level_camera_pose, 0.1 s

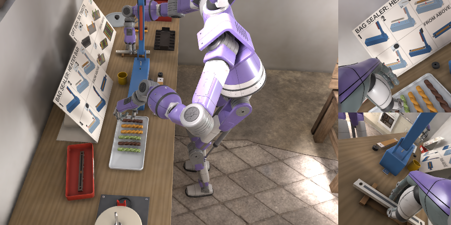R -171 1246 1635, 0 100 0, 3 0 -100, 15, tips 15 30 124, 24 60 126, 6 61 125, -10 40 66. L -149 1149 1024, 0 100 0, 100 0 -3, 32, tips 15 -23 124, 24 -70 125, 6 -70 125, -10 -40 66. Base. Camera 2032, 3 74 68, 100 -4 0
R457811659500600500503500400015t500500500i500500500m500500500r500500500 L463787506500600500600500497032t500500500i500500500m500500500r500500500 B500500500

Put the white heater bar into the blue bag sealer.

R457811659500600500503500400001t500505499i500499499m500500499r500500498
